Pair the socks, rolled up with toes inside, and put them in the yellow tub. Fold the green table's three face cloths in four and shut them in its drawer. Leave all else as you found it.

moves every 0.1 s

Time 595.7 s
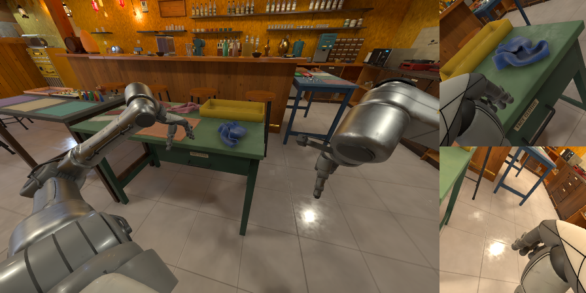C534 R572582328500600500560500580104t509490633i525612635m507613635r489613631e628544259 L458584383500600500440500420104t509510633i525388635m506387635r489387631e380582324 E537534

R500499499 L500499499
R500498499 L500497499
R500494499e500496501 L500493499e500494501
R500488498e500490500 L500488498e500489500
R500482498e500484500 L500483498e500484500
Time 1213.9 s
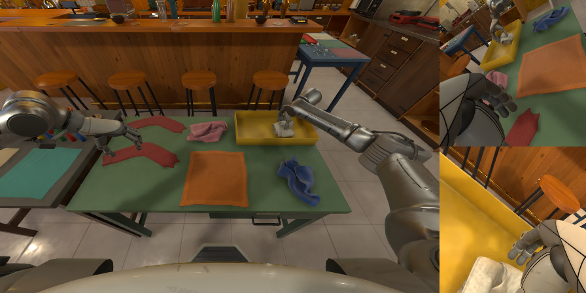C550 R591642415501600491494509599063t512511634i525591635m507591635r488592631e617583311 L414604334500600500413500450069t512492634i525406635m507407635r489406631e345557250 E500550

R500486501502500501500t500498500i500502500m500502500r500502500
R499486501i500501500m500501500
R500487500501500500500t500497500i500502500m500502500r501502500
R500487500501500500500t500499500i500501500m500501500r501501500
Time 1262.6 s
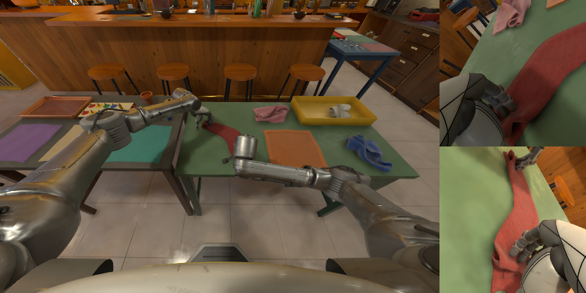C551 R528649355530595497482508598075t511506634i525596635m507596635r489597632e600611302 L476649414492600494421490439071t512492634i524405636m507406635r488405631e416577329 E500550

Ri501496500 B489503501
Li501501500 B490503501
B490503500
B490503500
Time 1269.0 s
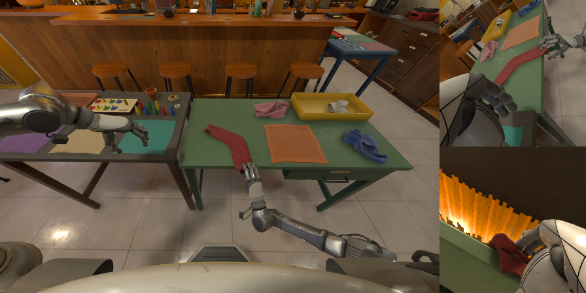C550 R531662345479517596496402517074t511506634i525596635m507596635r489597632e606634255 L418604336499600500414500449071t512492634i525406636m506405635r488405631e348530255 E500550

R501502498506500502500 L489499483500501500500
R501501499504500501500 L492499488
hold
R500500499i499499501
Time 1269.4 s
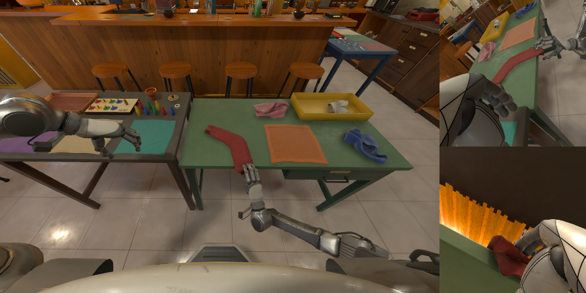C550 R531663345479510597498401510074t511506634i525595635m507596635r489597632e604635257 L414604331500600500413500450071t512492634i525406636m506405635r488405631e348525250 E500550

hold
Ri499499500
hold
hold
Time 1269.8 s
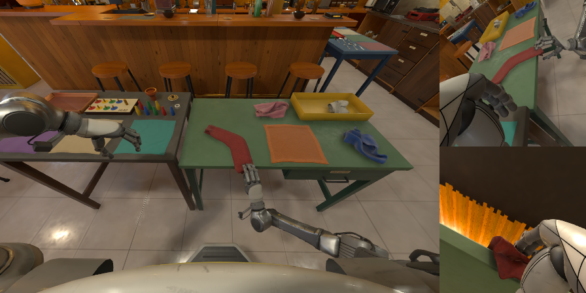C550 R531663345479511597498401510074t511506634i524596636m507596635r489597632e603635256 L414604331500600500413500450071t512492634i525406636m506405635r488405631e348525250 E500550

hold
R499495500500501500500i500499500m500498500
R498491500t500503500i500496500m500495500r500497500
R497491499500502500500t501504500i500495500m500495500r500496500
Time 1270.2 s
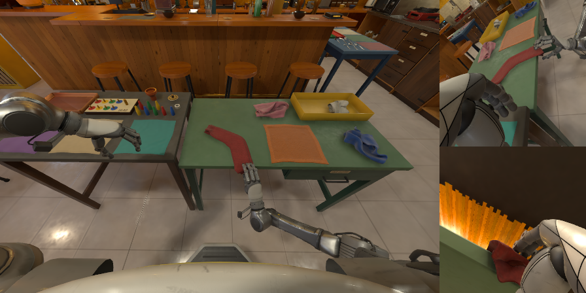C550 R530661345480511597498401510072t511506634i524594635m507594635r489596632e604635256 L414604331500600500413500450071t512492634i525406636m506405635r488405631e348525250 E500550

R496494499i500495500m500495500r500496500
R495495499t501504500i500495500m500495500r500495500
R496496499501501500500t501504500i500495500m500495500r500495500
R498497498t501504500i500495500m500495500r500495500
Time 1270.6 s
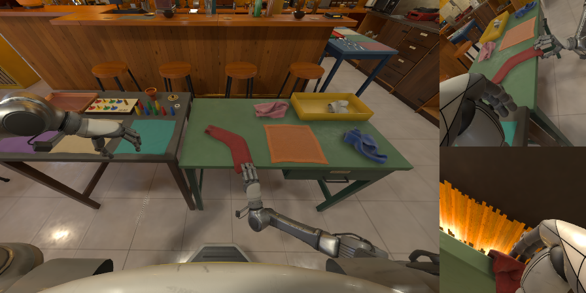C550 R529659345482511598498401510060t512511634i524588635m506588635r489590632e603636256 L414604331500600500413500450071t512492634i525406636m506405635r488405631e348525250 E500550

R500498498501501501500t501504500i500495500m500495500r500495500
R501498499501501501500t501504500i500496500m500496500r500495500
R500499499501501500500t501505500i500495500m500495500r500495500
R500499498501501500500i501496500m500496500r500495500
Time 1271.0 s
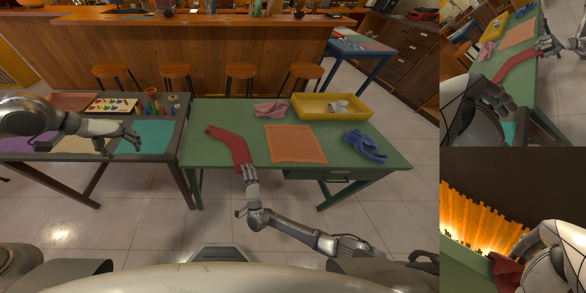C550 R528659345483509598498400509049t513516634i524582636m506582635r489584632e602637255 L414604331500600500413500450071t512492634i525406636m506405635r488405631e348525250 E500550

R500498498t501504500i501495500m500495500r500495500
R501497498t501504500i500496500m500496500r500494500
R501497498501501500500t501505500i500495500m500495500r500494500
R501496498t501504500i500496500m500495500r500495500
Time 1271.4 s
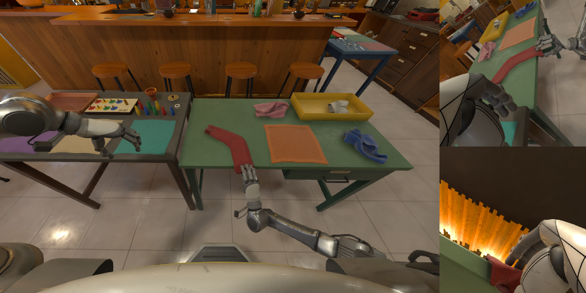C550 R528658344484508598498400508039t514521634i525576636m506577635r489577632e602637255 L414604331500600500413500450071t512492634i525406636m506405635r488405631e348525250 E500550

R500495498501500500500t501505500i500495500m500495500r500495500
R501495498i500495500m500495500r500495500
R501496498t501505500i500495500m500495500r500495500
R501496498t501504500i500496500m500496500r500496500
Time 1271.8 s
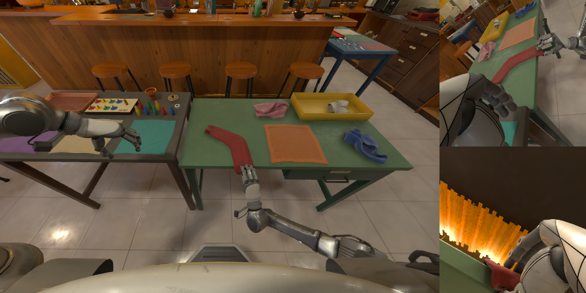C550 R528656344484508598498400508027t515526634i525570636m506570636r489571632e602636255 L414604331500600500413500450071t512492634i525406636m506405635r488405631e348525250 E500550

R501496499t501505500i500496500m500495500r500496500
R501496499t501504500i500496500m500496500r500496500
R500496499499500500500t501505500i500495500m500495500r500495500
R500496499t501504500i500495500m500496500r500495500
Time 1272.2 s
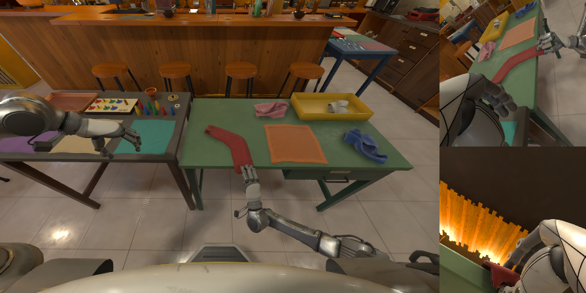C550 R528655343484508598498400508017t515532634i525565636m506565636r489565632e603636254 L414604331500600500413500450071t512492634i525406636m506405635r488405631e348525250 E500550

R501496499499500500500t501504501i500495500m500495500r500495499
R502496499499500500500t501504500i500494499m500494499r500494499
R501496499t501505500i500494500m500494500r500494500
Rt501506500i500494500m500494500
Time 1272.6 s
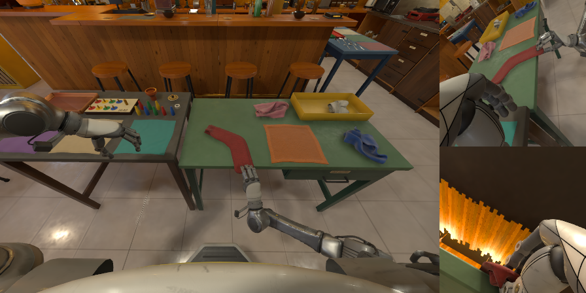C550 R528653343484510598498400510006t516536635i525558636m506559636r489558631e604636254 L414604331500600500413500450071t512492634i525406636m506405635r488405631e348525250 E500550

Ri500494500m500494500r500495500
Rt501507499i499494498m500493499r500494500
Rt502509499
Rt501510498i499495499m500496498
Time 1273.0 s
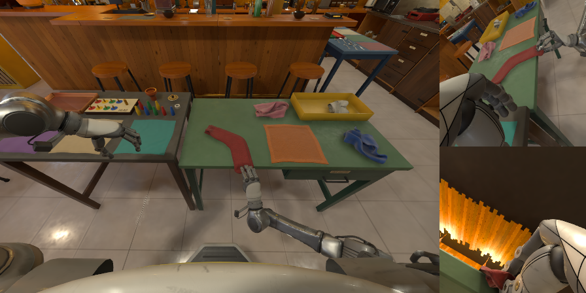C550 R528653343484510598498400510002t516536636i525553635m507555637r489553632e604636254 L414604331500600500413500450071t512492634i525406636m506405635r488405631e348525250 E500550

Rt502518495i498493498m499494497
Rt503525491i497489495m499491495
Rt503524492i496487495
Rt503524492
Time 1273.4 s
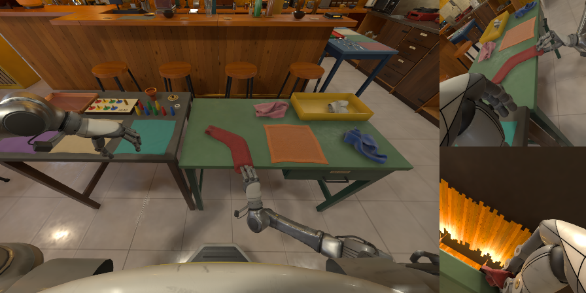C550 R528653343484510598498400510000t516538636i525555636m507555637r489552632e604636254 L414604331500600500413500450071t512492634i525406636m506405635r488405631e348526250 E500550

Rt503523492
Rt503523492
Rt503523492
R501499500498500500500t503524492
R501498500496500500500t503524492
R501496500493501500500t503524492
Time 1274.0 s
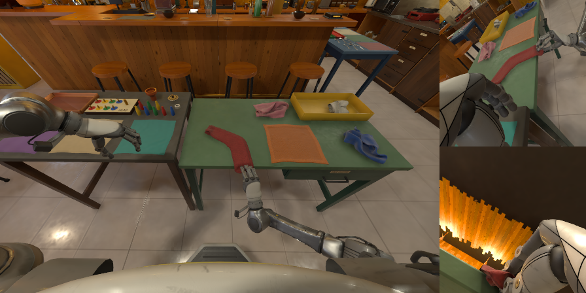C550 R528653343484513598498401512000t516538636i525554636m507555637r489552632e605635253 L414604331500600500413500450071t512492634i525406636m506405635r488405631e348526250 E500550

R501494500490501499500t503523492
R501492499487501498500t503523492
R501490499485501498500t503524492
R500490499484501498500t503524492
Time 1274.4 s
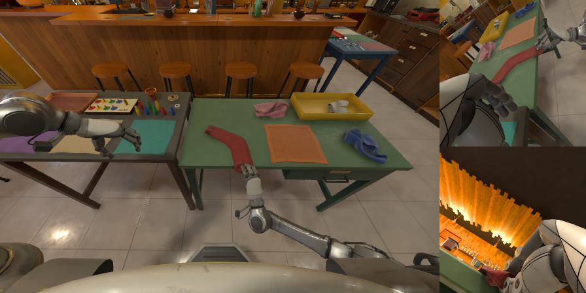C550 R528651343486530594496405530000t516538636i525554636m507555637r489551632e609634248 L414604331500600500413500450071t512492634i525406636m506405635r488405631e348526250 E500550

R500490500483501498500t503524492
R500490500483501498500t503524492
R501489501483501498500t503524492
R501490501483501498500t503524491
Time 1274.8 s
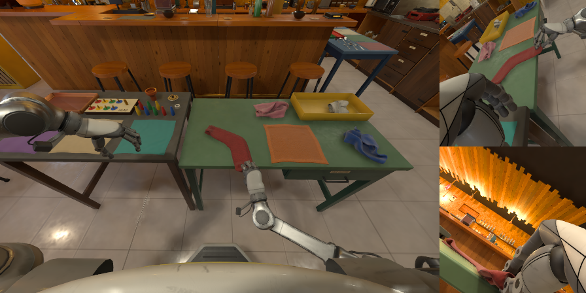C550 R528648344489553584493415553000t516538636i524554636m507555637r489551632e609634242 L414604331500600500413500450071t512492634i525406636m506405635r488405631e348526250 E500550

R500490503483501498500t503524491
R500490504483500498500t503524491
R500490505483500498500t503524492
R501491505483500497500t503524492
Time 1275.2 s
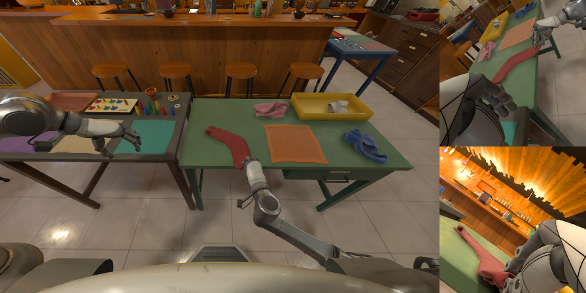C550 R528645345491573568491431572000t516538636i524553635m507554636r489551632e607636242 L414604331500600500413500450071t512492634i525406636m506405635r488405631e348526250 E500550

R500492505483500497500t503524491e499497530
R500493506482500497500t503524491e499495535
R499494506482500498500t503524491e497495537
R499494506482501498500t503524491e495494537
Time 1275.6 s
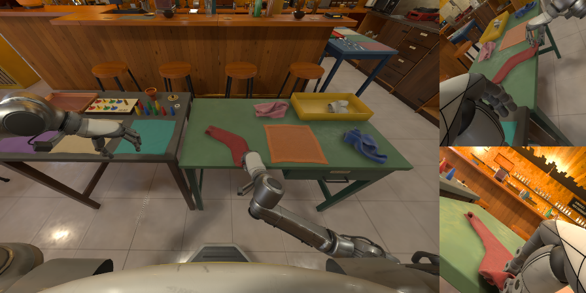C550 R528643347493587548489451587000t516537636i524553635m507554636r489551632e606634255 L414604331500600500413500450071t512492634i525406636m506405635r488405631e348526250 E500550

R500494506482501498500t503524491
R500493507482500497500t503525491
R500494507482500497500t503525492
R500495508483500497500t503525492
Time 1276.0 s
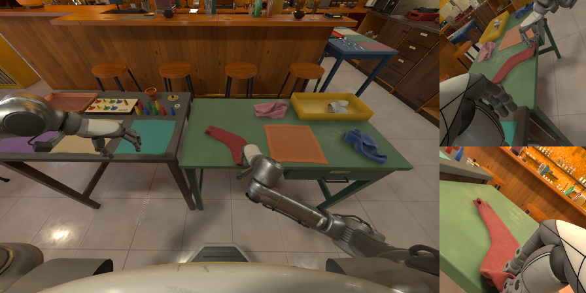C550 R528642349497597524488475596000t516537636i524553635m507554636r489551632e603631270 L414604331500600500413500450071t512492634i525406636m506405635r488405631e348525250 E500550

R499496508483500498500t503525492
R499496508482500498500t503525491
R500496508482500498500t503525491
R500498508483500498500t503525491
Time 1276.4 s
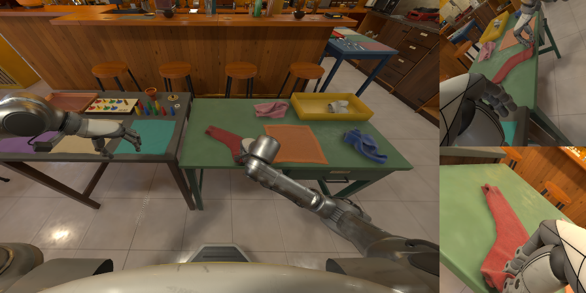C551 R527641351500600499487501599000t516537636i524553635m507554636r489551632e599627283 L414604331500600500413500450071t512492634i525406636m506405635r488405631e348525249 E500550

R500499509483500498500t503524491
R499500509482500497500t503524491
R499500509482500497500t503524491e490483530
R499500509483500498500t503525492e496477531
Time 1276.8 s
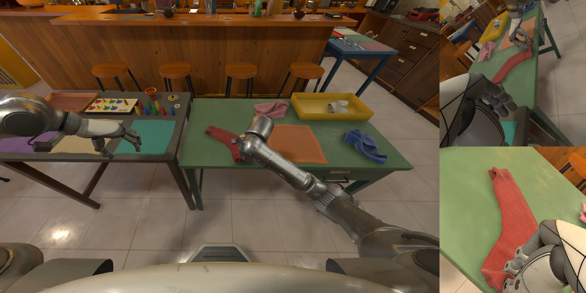C551 R527641354503596474487526596000t516537636i524552635m507553636r489551632e593622294 L414604331499600500413500450071t512492634i525406636m506405635r488405631e348525249 E500550

R500501509483500498500t503525492e499474530
R501501509483500498500t503525492e498473529
R500502509483500498500t503525492e497473528
R500502509483500498500t503525491e495473527
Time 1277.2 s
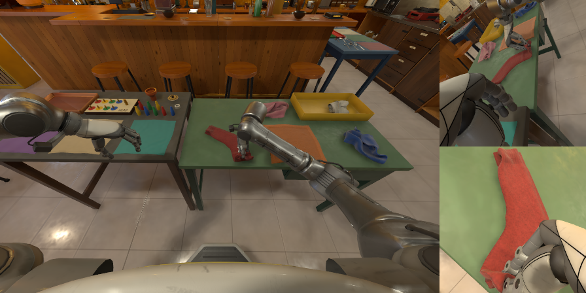C551 R526642357506587451489550586000t516537636i524552635m507553636r489551632e592611306 L414604331499600500413500450071t512492634i525406636m506405635r488405631e348525249 E500550

R499503509483500498500t503525491e492473526
R500505509483500498500t503525491e490473524
R500507508483500498500t503525492e487474523
R500507508484501498500t503525492e486476521
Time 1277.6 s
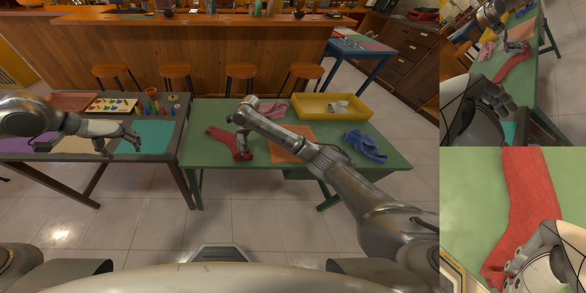C551 R526644360509571430490570570000t516537636i524552635m507553636r489551632e589600316 L414604331499600500413500450071t512492634i525406636m506405635r488405631e348525249 E500550

R499506507487501499500t503525492e485478519
R500504505490500499500t503525491e487482515
R500503503493500499500t503525491e488486511 L501499498
R501502502495500499500t503525491
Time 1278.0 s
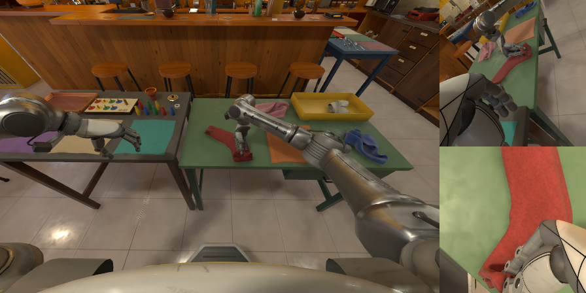C551 R526645362510558419492581558000t516537636i524552635m507553636r489551632e584593322 L414604330500600500413500450071t512492634i525406636m506405635r488405631e348525249 E500550

R501500501498500500500t503525491
R501500499t503525491
Rt503525491
Rt503525491
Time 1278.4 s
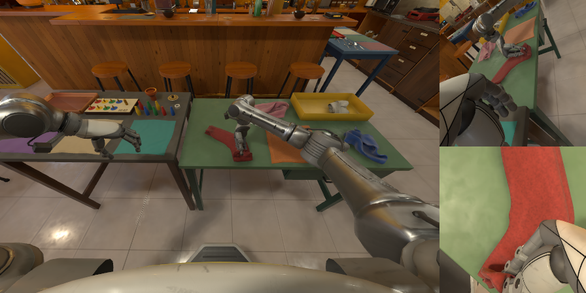C551 R526646362510557418492583556000t516537636i524552635m507553636r489551632e582592323 L414604330500600500413500450071t512492634i525406636m506405635r488405631e348525249 E500550

Rt503525491
R501499503502500500500t503525491e499494504
R501499507504500500500t503524492e500491505
R501499507508500501500t502520493i499493497m500496498r500502500e506494502
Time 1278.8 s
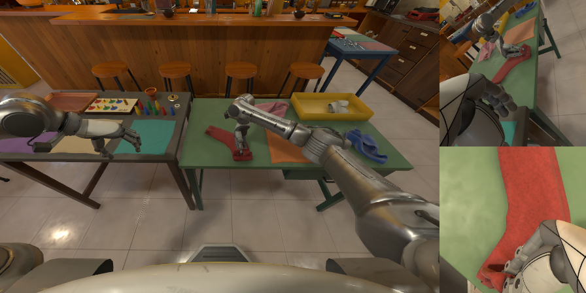C551 R526646365511559420492580559000t516537636i524552635m507553636r489551632e583590324 L414604330500600500413500450071t512492634i525406636m506405635r488405631e348525249 E500550

R501499503511500501500t502514496i500498499m500499499r500503500
R501499500514500502500t501505498i501508501m500505499r500508500
R500499499515500502500t501507499i500502500m499502499r500504500
R500500499514501502500t501504498i499504499m499504499r500505500
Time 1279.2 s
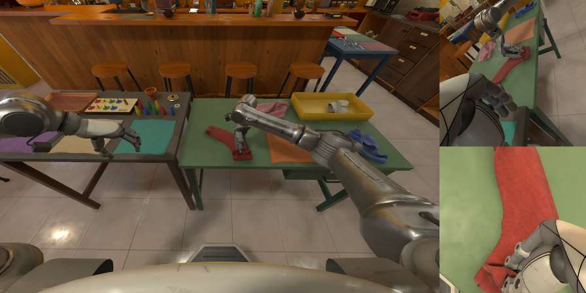C551 R525646366509574434491567574002t517540635i526558636m506558636r489557632e590591321 L414604330500600500413500450071t512492634i525406636m506405635r488405631e348525249 E500550

R501499500514500502500t501504499r500502500
R501499500514500502500t500500498i499505498m500505499r500505500
R501499500514500502500t500501499i499502499m500503500r500502500
R500500499514500502500t499496499i500505499m500504500r500505500
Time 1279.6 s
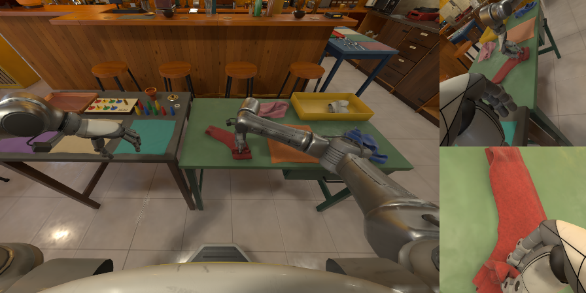C551 R525647367507586450489551586005t517541634i524563634m506563635r489562632e596593317 L414604330500600500413500450071t512492634i525406636m506405635r488405631e348525249 E500550

R500500499514500502500t499496500i500503501
R500499499514500502500t499493500i501505501m500505500r500506500
R500499500514500502500t499496501i500502501m500503501r500503500
R501499500514500502500t499494500i500504500m500505500r500505500
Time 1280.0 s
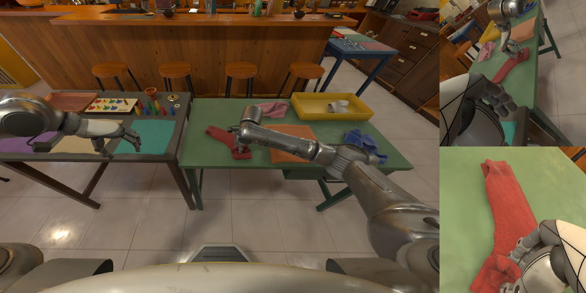C551 R525647368505595468488532594017t516535634i525567635m506567635r489567632e601597313 L414604331500600500413500450071t512492634i525406636m506405635r488405631e348525249 E500550

R501499500514500502500t500498500i500501500m500502500r500502500
R500499500514500502500t499495500i500504500m500504500r500505500
R500499500514500502500t500498500i500501500m500501500r500502500
R501500500514500502500t499495500i500505500m500504500r500505500
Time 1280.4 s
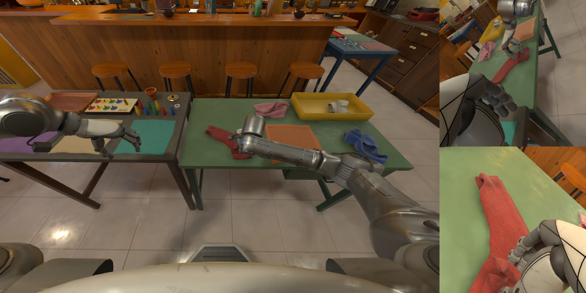C551 R525647369502599488487512598024t515530634i525571635m506571635r489572632e605601308 L414604331500600500413500450071t512492634i525406636m506405635r488405631e348525249 E500550

R501500500514500502500t500499500i500501500m500501500r500501500
R500500500514500502500t499496500i500504500m500504500r500504500
R500499500514500502500t499495500i500505500m500505500r500505500
R500499500510500502500e504505492
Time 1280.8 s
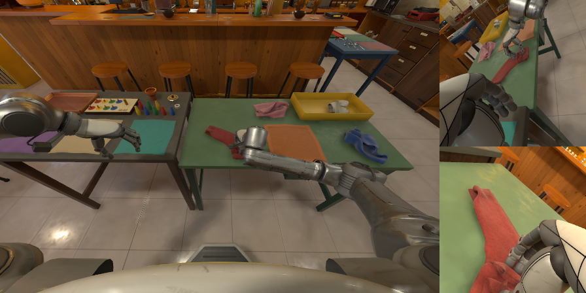C551 R524647371500600508487492599035t514525634i525576635m506576635r489577632e607606302 L414604331500600500413500450071t512492634i525406636m506405635r488405631e348525249 E500550

R501500499504500501500
hold
hold
hold
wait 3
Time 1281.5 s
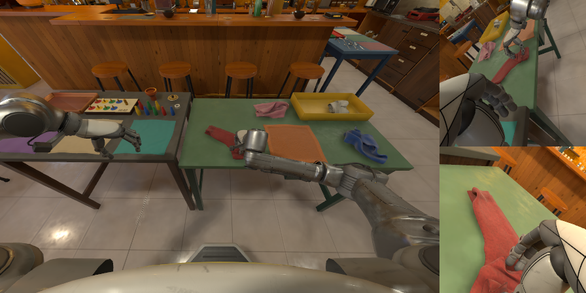C551 R524647371499600509487491599037t514524634i525578635m506577635r489578632e608606301 L414604331500600500413500450071t512492634i525406636m506405635r488405631e348525249 E500550

R500498500t500499500i500501500m500502500r500501500
R500498501t500498500i500502500
R500496501t500497500i500503500m500503500r500503500
R500495502t500498500i500501500m500501500r500502500
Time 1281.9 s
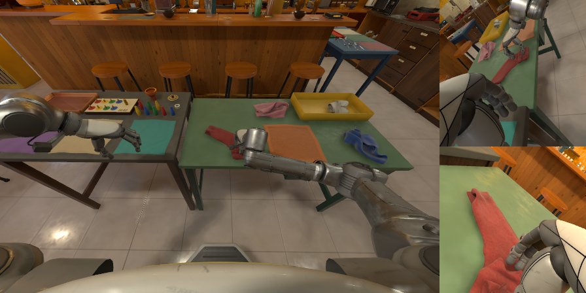C551 R524646371499600509487491599042t514522634i525580635m506580635r489580632e608606302 L414604331500600500413500450071t512492634i525406636m506405635r488405631e348525249 E500550

R500492502t499496500i500504500m500504500r500504500
R500490502499500500500t500499500i500501500m500502500r500501500
R500487502t499496500i500504500m500504500r500504500
R500484502t500499500i500501500m500501500r500501500
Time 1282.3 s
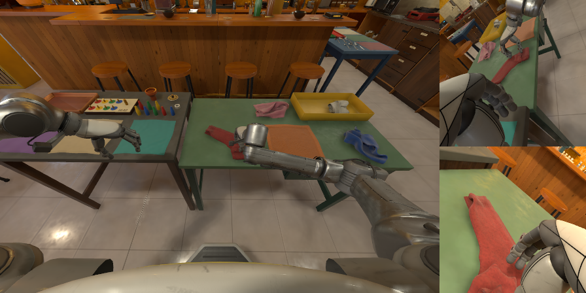C551 R524642373499600508487492599048t513518634i525583635m506583635r489584632e607604304 L414604331500600500413500450071t512492634i525406636m506405635r488405631e348525249 E500550

R500485501501500500500t499496500i500504500m500504500r500504500
R501488499t500499500i500501500m500501500r500501500
R502494495502500500500t499496500i500504500m500504500r500504500
R504498490503500501500t500499500i500501500m500501500r500501500
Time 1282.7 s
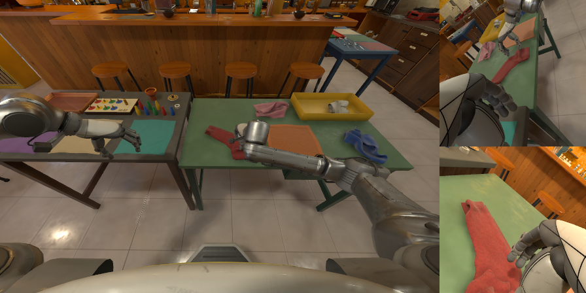C551 R524638372499599510487490599055t513516634i525586635m506587635r489587632e608602304 L414604331500600500413500450071t512492634i525406636m506405635r488405631e348525249 E500550

R506501483504500501500t499496500i500504500m500504500r500504500
R508502479504500501500t500499500i500501500m500501500r500501500
R508504476504500500500t499496500i500504500m500504500r500504500
R507505477504500500500t500499500i500501500m500501500r500501500e511506485
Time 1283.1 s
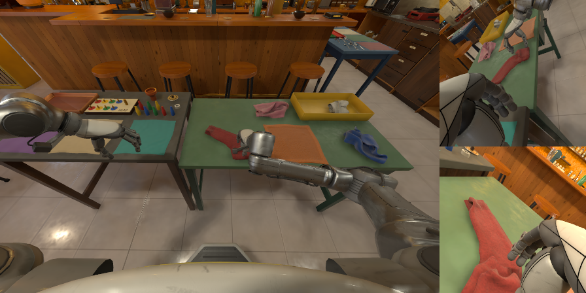C551 R526639364498599516487484598061t512513634i525589635m506590635r489590632e612606298 L414604331500600500413500450071t512492634i525406636m506405635r488405631e348525249 E500550

R506505479504500501500t499496500i500504500m500504500r500504500
R504506483505500501500t500499500i500501500m500501500r500501500
R503510485507500501500t499496500i500504500m500504500r500504500
R503513487508500501500t500498500i500501500m500501500r500501500
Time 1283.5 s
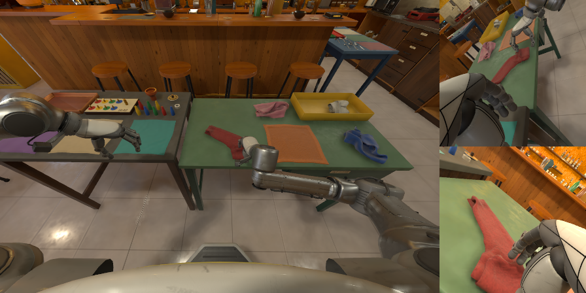C551 R528643358497597525488475596067t512510634i525592635m506593635r489593632e615610291 L414604331500600500413500450071t512492634i525406636m506405635r488405631e348525249 E500550

R503514489507500501500t499495500i500504500m500504500r500504500
R502513491506500501500t500498500i500502500m500501500r500502500
R501511493505500501500t499496500i500505500m500504500r500505500
R500508495504500500500t499494500i500507500m500507500r500507500
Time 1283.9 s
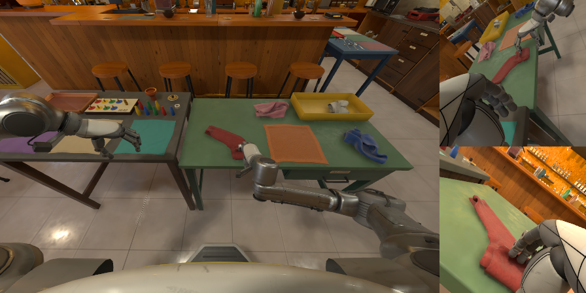C551 R528648355496594532488467594074t511506634i525597635m506596635r489597632e616615284 L414604331500600500413500450071t512492634i525406636m506405635r488405631e348525249 E500550

R500504497t499494500
hold
hold
hold
R501503499501500501500
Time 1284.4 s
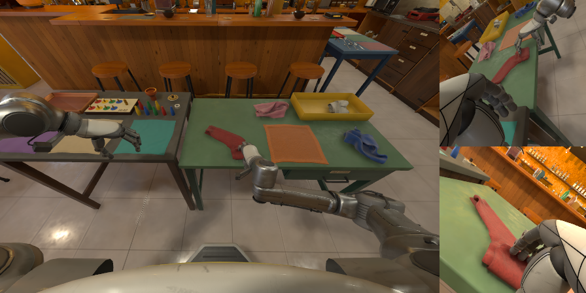C551 R528648355496594534488466593085t510501634i525601635m506601635r489602632e616616282 L414604331500600500413500450071t512492634i525406636m506405635r488405631e348525249 E500550

R502507499
R501509498
R501509498501500500500e500501498
R501509499
